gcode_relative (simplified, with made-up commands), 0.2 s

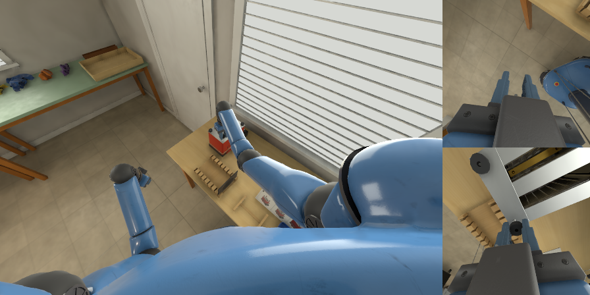R 655 -190 223, -1 0 -100, 24 -97 0, 23. L 479 274 239, 29 4 -95, -60 -77 -22, 28. Base. Camera 100 -19 952, 54 -15 -83, -27 -96 0

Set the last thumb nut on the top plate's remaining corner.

T1 G91 G1 X3.2 Y2.9 Z-1.5 A0.0 B0.0 C0.0 S0.0
